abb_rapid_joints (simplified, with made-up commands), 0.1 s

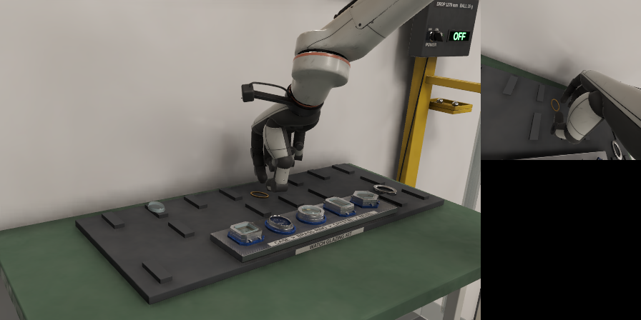R joints -40 31 102 -62 32 76, 609 373 34, -1 1 -100, 100 0 -1, 14, tips 24 42 154, 25 91 157, 9 62 106, -14 57 94, -31 55 84. Torso joints 523. Base. Camera -233 690 370, 91 -28 -30, -28 -96 5
MoveAbsJ [-39.8,30.8,101.8,-61.6,32.0,75.7], v10, fine, tool0;
g_MoveTo 13.8;
Set_thumb [24.4,41.5,154.3];
Set_index [24.7,91.4,156.7];
Set_middle [9.1,61.8,105.5];
Set_ring [-13.8,56.9,94.1];
Set_little [-30.5,55.2,84.4];
Set_torso [522.5];
Set_base [0.0,0.0,0.0];

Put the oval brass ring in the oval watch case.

MoveAbsJ [-43.5,36.3,92.7,-63.6,52.3,85.2], v400, fine, tool0;
Set_thumb [24.5,41.4,154.2];
Set_index [24.7,91.4,156.6];
Set_middle [9.0,62.0,105.3];
Set_ring [-13.7,57.0,93.4];
Set_little [-30.0,55.3,84.4];
